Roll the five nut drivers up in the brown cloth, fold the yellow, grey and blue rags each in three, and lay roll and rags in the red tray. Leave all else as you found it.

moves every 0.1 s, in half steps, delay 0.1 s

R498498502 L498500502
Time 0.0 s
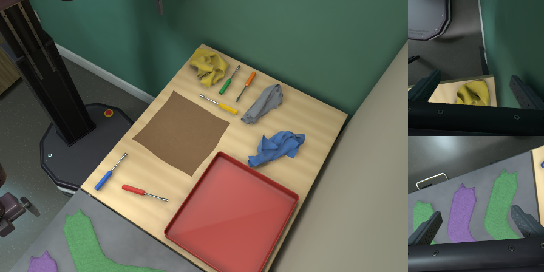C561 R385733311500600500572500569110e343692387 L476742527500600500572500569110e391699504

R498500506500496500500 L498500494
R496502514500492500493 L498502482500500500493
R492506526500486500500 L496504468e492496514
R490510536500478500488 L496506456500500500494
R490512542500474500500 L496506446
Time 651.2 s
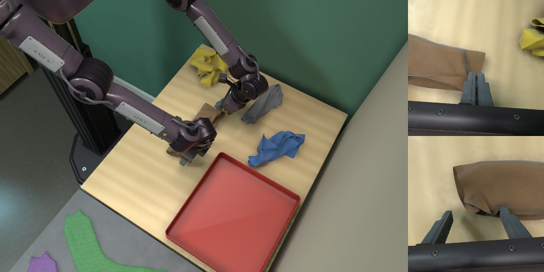C561 R493783389479597513554500584075e433680390 L519776435451584522544501590002e488678471

R488496492
R490496492
R492496494
R492496498
hold
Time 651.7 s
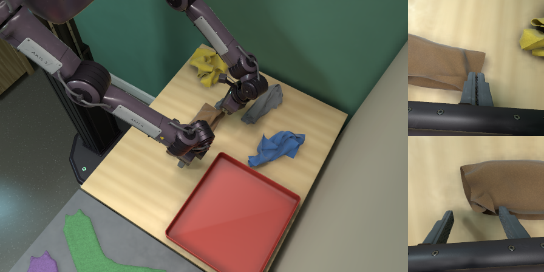C561 R491783387479597513554500584072e431681389 L519776435451584522544501590002e488678471

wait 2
L494496504
L494498506
L492500506e492506500
L490502508e488512502
L486504510e492508504
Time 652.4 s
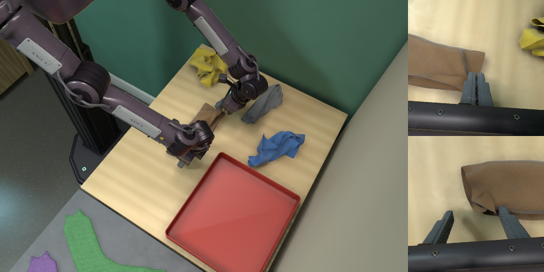C561 R491783387479597513554500584072e431682389 L518776435451584522544501590002e487679471

L488504510500500498500e498502502
L488504510
L488504510
L488506510
L486506510
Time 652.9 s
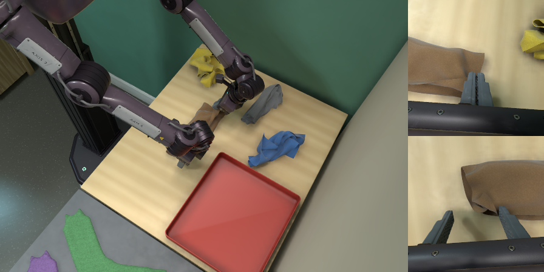C561 R491783387479597513554500584072e431681389 L516778437452585522544501590002e484682473

L488504508
L490504508500500500510
L490502508500500500505
R496498500 L494498504500500500508
L496496504
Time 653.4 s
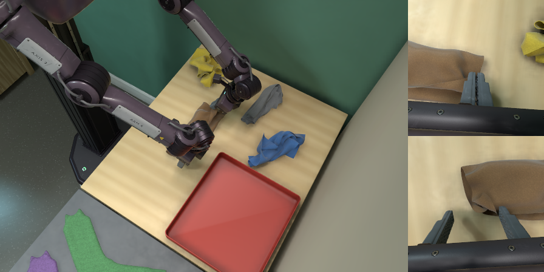C561 R491783387479597513554500584072e431681389 L514781439452585522544501590007e482684474

L498494506500500500506
L498496508
L500496508498500500514
L500496508
L500496508500500498504
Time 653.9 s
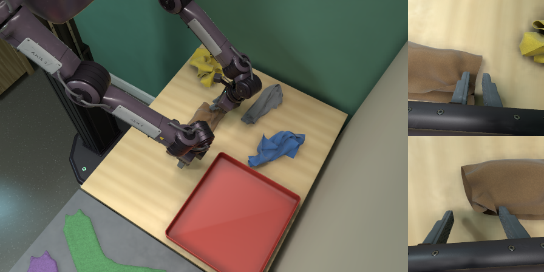C561 R491783387479597513554500584072e431681389 L515781440451585522544502590019e483684475

L500494508498502496500
L502490510496504492504
L502488512494504492500
L504486510494504492503
L504486506494504490500
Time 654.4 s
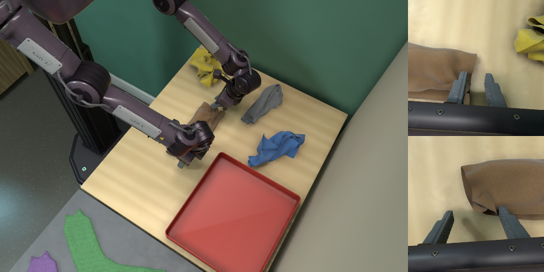C561 R491783387479597513554500584072e431681389 L516780442456587521546502589027e477689479

L504486504494504490500
L504486502494502490500
L504484498494502490500
L504484498494504490500
L506482496494504490500
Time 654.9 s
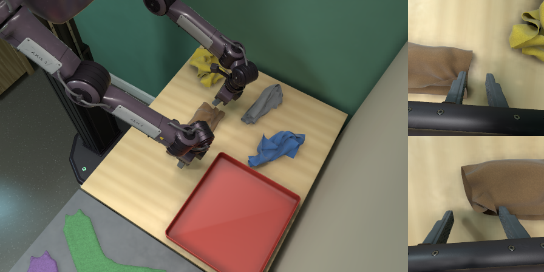C561 R491783387479597513554500584072e431681389 L518776442465592517549503587030e470694483

L508482496492504490500
L506482494492502490500
L508482494494502492500
L506482494496504492500
L506486496496502494500
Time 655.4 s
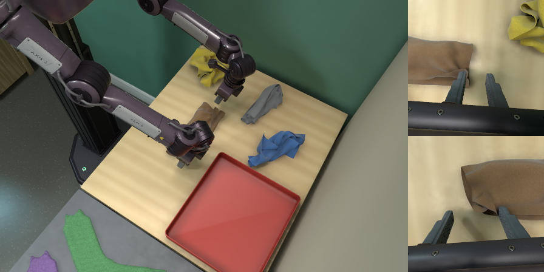C561 R491783387479597513554500584072e431681389 L521772441474596512551504586030e465696486

L504490498496500496500
hold
L498496500500500498500
hold
hold
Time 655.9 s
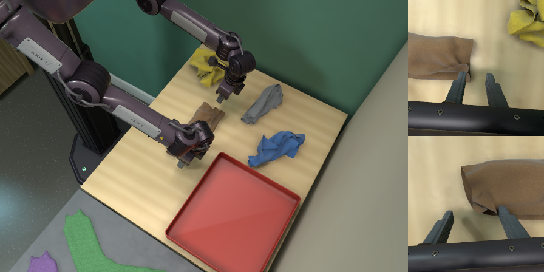C561 R491783387479597513554500584072e431681389 L522769440478597510552504585030e464697487

hold
R496494502
R496492500
R496490500
R496488500
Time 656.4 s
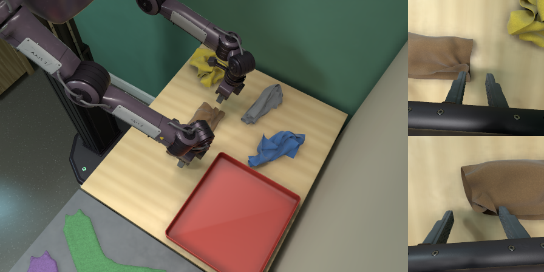C561 R491782387479597513554500584072e431681389 L522769440478597510552503585030e464697487

R496484500500500498500
R496484500500500498497
R496484500498500498500
R494482502498500496494
R492482502498500496500
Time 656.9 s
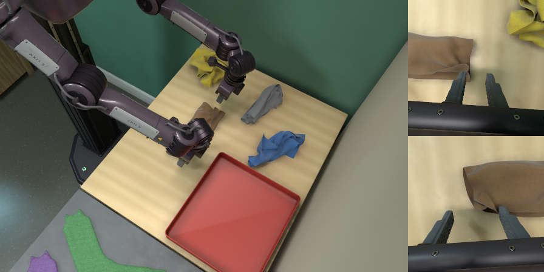C561 R491779387480597512554500584072e428684388 L522769440478597510552503585030e464697487

R488482502496500496492
R486482504496500494500
R484482504496500494500
R484482504498500494500
R484484504498500496496
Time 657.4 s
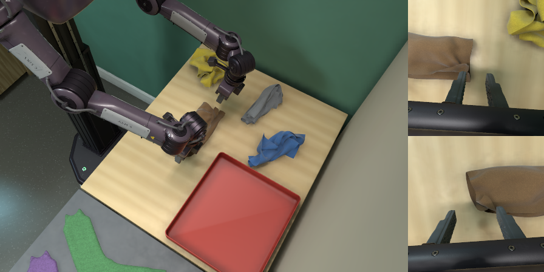C561 R489774387486599509554500584064e420689389 L522769440478597510552503585030e464697487

R486488502498500496500
R488492502498500498500
R492494500
hold
hold
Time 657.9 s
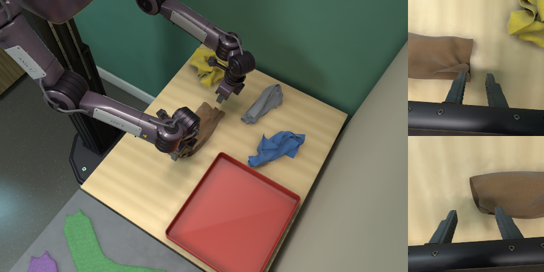C561 R486772387488599507554500584060e415692390 L522769440478597510552503585030e464697487

hold
R498498502
hold
R498500502
R500500502
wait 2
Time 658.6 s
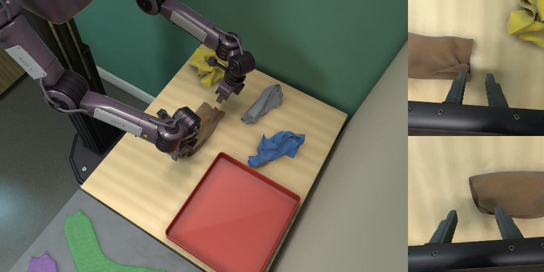C561 R486772388488599507554500584060e415692390 L522769440478597510552503585030e464697487

R496498502
L498500500500500500503
R500498500 L500500498
R504498498500500498500 L500500496498502498507
R508500498 L502502492498502496500
R508500498498500498500 L504504490498500496504
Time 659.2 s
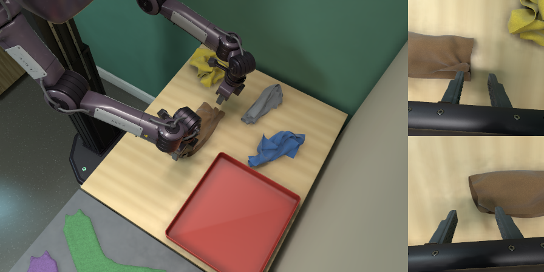C561 R487772387489599508554500584060e415692390 L523770439478597509553504585037e464697487

R512500498 L506504488496500496500
R514500496498500498500 L506504486496500494504
R514500496 L506504486496500494500
R512500496498500498500 L506504486498500496503
R512500496 L504502486498500496500
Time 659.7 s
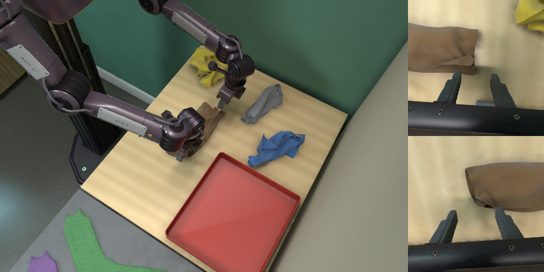C561 R491773386490599506554500584060e418690389 L524771436483598507553504585045e466696487

R510500498500500498500 L504502488496500494500
R508498500 L502504492
R504498500 L500502494498500498500
hold
hold
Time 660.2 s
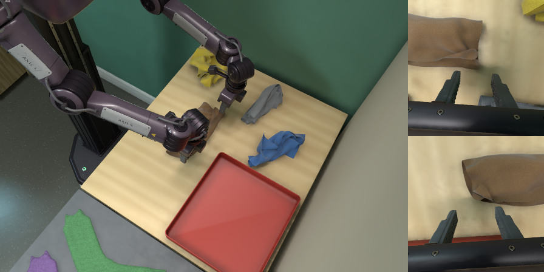C561 R494773386491599506554500584060e420689388 L526773433486599505553504584048e467696486

hold
R500498506498500498500
R502498512498500498493 L498496502
R504500520
R506500524500500498488 L500498504
R508500526498500496500 L500498504498500498500
